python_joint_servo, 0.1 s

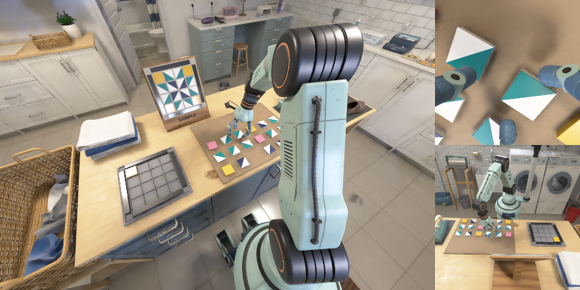R joints 25 26 97 21 57 50, 444 -154 46, -1 26 -97, 3 -97 -26, 66, tips 0 -41 146, 36 20 146, -36 21 147. Torso joints 222. Base. Camera 41 175 601, 53 -29 -79, -48 -88 0
arm.servo_j([0.443, 0.451, 1.689, 0.364, 0.997, 0.875])
arm.gripper.move(0.066)
arm.move_thumb(0.000, -0.041, 0.146)
arm.move_index(0.036, 0.020, 0.146)
arm.move_middle(-0.036, 0.021, 0.147)
torso.move(0.222)
base.move(0.000, 0.000, 0.000)

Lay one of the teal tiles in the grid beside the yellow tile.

arm.servo_j([0.445, 0.466, 1.695, 0.369, 0.978, 0.865])
arm.move_index(0.036, 0.020, 0.147)
arm.move_middle(-0.035, 0.020, 0.146)
